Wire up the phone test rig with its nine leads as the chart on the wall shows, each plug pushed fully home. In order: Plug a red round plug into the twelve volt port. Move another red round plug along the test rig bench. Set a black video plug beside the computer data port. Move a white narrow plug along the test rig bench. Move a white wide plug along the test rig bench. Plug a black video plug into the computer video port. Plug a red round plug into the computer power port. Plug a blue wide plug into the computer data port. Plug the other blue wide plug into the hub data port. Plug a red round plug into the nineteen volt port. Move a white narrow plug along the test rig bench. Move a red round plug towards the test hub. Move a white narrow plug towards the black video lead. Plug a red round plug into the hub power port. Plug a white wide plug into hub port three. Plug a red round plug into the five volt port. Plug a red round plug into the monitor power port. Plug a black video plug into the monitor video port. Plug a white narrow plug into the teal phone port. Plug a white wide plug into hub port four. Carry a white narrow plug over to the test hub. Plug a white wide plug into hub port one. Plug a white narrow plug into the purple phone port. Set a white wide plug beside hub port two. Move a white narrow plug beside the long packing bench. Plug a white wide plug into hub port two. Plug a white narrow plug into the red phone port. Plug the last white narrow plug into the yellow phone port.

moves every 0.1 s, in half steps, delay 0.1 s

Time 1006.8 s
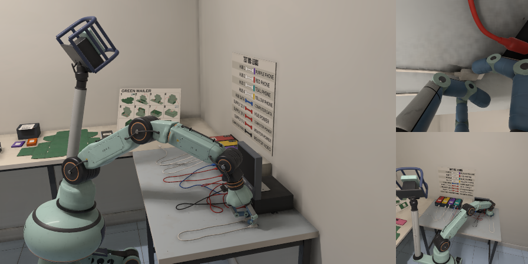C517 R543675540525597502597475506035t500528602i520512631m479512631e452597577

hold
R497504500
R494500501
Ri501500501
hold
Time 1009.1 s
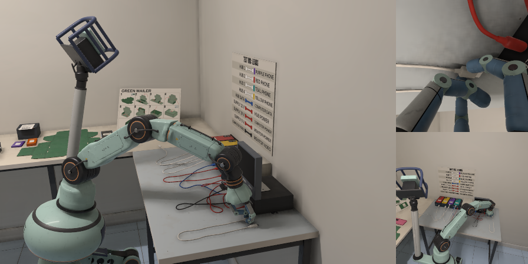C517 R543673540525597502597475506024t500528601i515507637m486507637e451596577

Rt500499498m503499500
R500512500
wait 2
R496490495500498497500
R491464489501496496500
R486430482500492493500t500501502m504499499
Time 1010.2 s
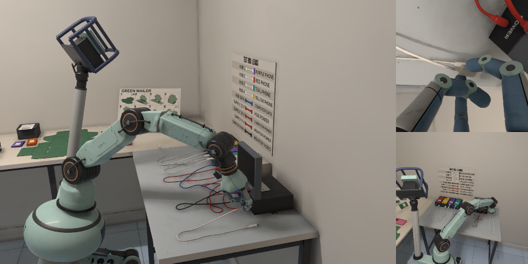C517 R538652535534594503594466509023t500528602i514506641m486505640e442584578

R480404493499530480500m506499499
R481404496499532480500
R482406497498532479500
R482404497496532478500
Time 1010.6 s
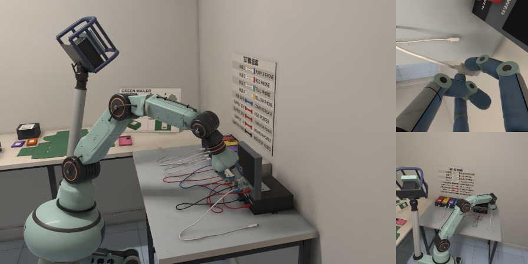C517 R534631533548588494587452489022t500528600i514505642m486505641e430571585

R482404497495532479500
R482404497495532479500
R484404498492532480500
R486404500489532480500
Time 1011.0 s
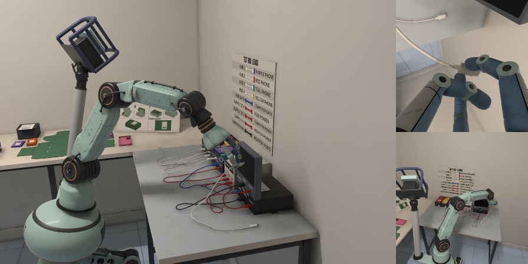C517 R531610532558578478573438472022t500528600i514505642m486504641e420564593

R487404501489530480500
R488404499489522480500
R490404497488514479500
R491404499485512480500
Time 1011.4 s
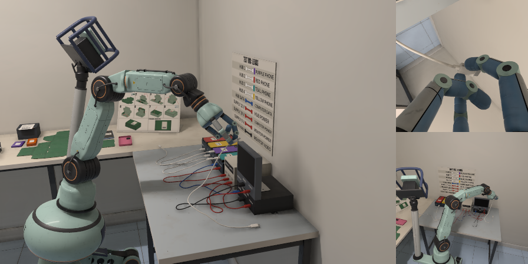C517 R528589532563567461557426464022t500528600i514505642m486504641e413560599

R493404500485512480500
R494404501487510481500
R494406498487510481500
R494404498484512481500
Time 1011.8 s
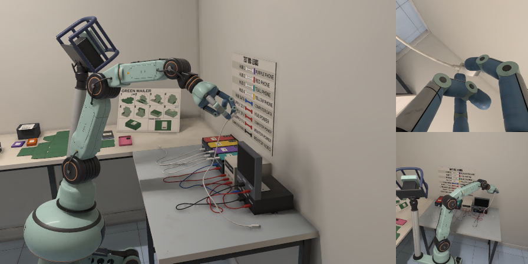C517 R526567531568552449542415469022t500528600i514505642m486504641e409558602

R494404498484512481500
R493404500484510481500
R489406502484510481500
R481404506486508482500
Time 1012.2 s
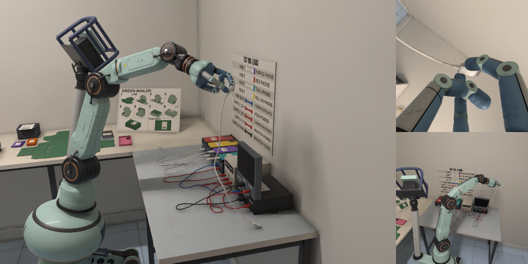C517 R525546531570536439527407476022t500528600i514505642m486504641e409558603

R473408508486506485500
R463410511488502489500
R458414514491498491500
R454418516493496493500
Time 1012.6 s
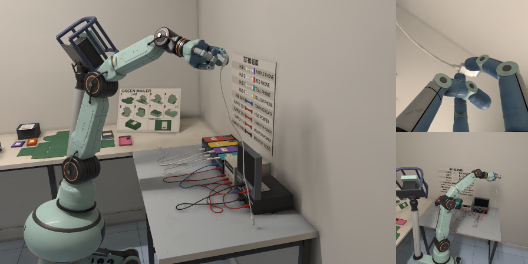C517 R518526533571524434517403484022t500528600i514505642m486504641e406557604

R454426516493498493500
R462442515495498494500
R476464510
R489480505498500499500
